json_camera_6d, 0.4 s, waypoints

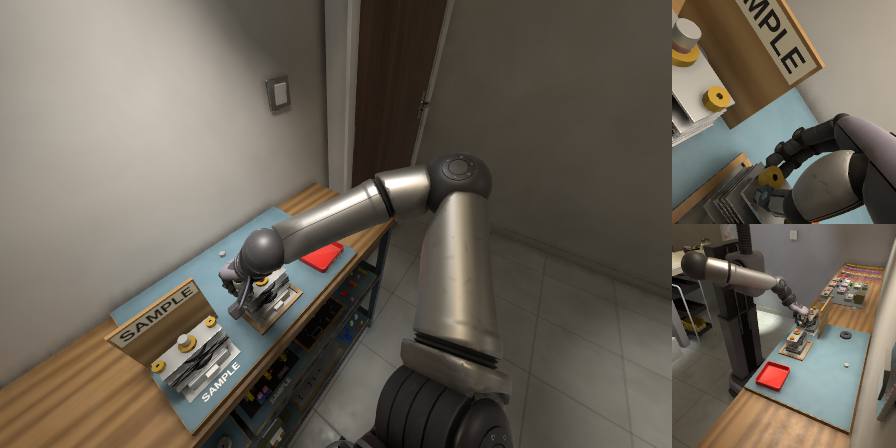R -201 150 525, 0 74 67, -89 -31 34, 16, tips 13 25 104, 20 54 106, 6 54 105, -8 36 47. Base. Camera 584, 0 -74 -67
{"arm": {"position": [-0.201, 0.150, 0.525], "rotation": [-0.457, 0.602, -0.655, -0.889, -0.305, 0.340], "gripper": 0.016, "thumb": [0.013, 0.025, 0.104], "index": [0.020, 0.054, 0.106], "middle": [0.006, 0.054, 0.105], "ring": [-0.008, 0.036, 0.047]}, "base": [0.000, 0.000, 0.000]}

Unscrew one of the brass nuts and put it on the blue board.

{"arm": {"position": [-0.201, 0.150, 0.525], "rotation": [-0.482, 0.591, -0.647, -0.876, -0.321, 0.359], "gripper": 0.025, "thumb": [0.013, 0.021, 0.104], "index": [0.020, 0.059, 0.106], "middle": [0.006, 0.058, 0.105], "ring": [-0.008, 0.034, 0.054]}, "base": [0.000, 0.000, 0.000]}
